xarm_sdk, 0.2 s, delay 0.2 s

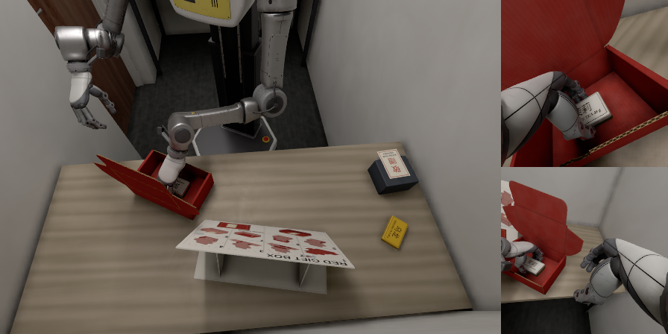R 542 -162 229, -2 34 -94, 100 5 -1, 49, tips 13 18 134, 25 84 136, 6 83 135, -11 84 131. L 607 67 34, -1 -6 -100, -100 2 1, 56, tips 12 -12 134, 25 -85 136, 6 -85 135, -11 -85 132. Base. Camera 870 498 899, -44 -19 -88, -39 92 -1
right.set_servo_cartesian([542.4, -162.2, 229.2, -179.5, -20.0, 92.5])
right.set_gripper_position(401)
right.move_thumb(13.3, 18.5, 134.4)
right.move_index(24.5, 83.9, 135.7)
right.move_middle(6.4, 83.3, 135.2)
right.move_ring(-11.4, 84.2, 131.3)
left.set_servo_cartesian([607.1, 67.1, 33.8, 179.6, -3.6, -91.0])
left.set_gripper_position(463)
left.move_thumb(12.3, -12.4, 134.1)
left.move_index(25.1, -84.8, 135.5)
left.move_middle(6.1, -85.2, 135.1)
left.move_ring(-11.2, -85.3, 131.6)
base.move(0.0, 0.0, 0.0)

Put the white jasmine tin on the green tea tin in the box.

right.set_servo_cartesian([542.4, -162.2, 229.4, -179.5, -20.0, 92.5])
right.set_gripper_position(402)
right.move_thumb(12.7, 18.3, 134.3)
right.move_index(24.5, 84.0, 135.6)
right.move_middle(6.3, 83.3, 135.1)
right.move_ring(-11.4, 84.4, 131.3)
left.set_servo_cartesian([607.2, 67.2, 33.6, 179.6, -3.6, -91.0])
left.set_gripper_position(571)
left.move_thumb(11.2, -6.7, 134.1)
left.move_index(25.1, -93.1, 135.5)
left.move_middle(6.1, -92.6, 135.2)
left.move_ring(-11.2, -93.7, 131.6)
base.move(0.1, 0.1, 0.0)
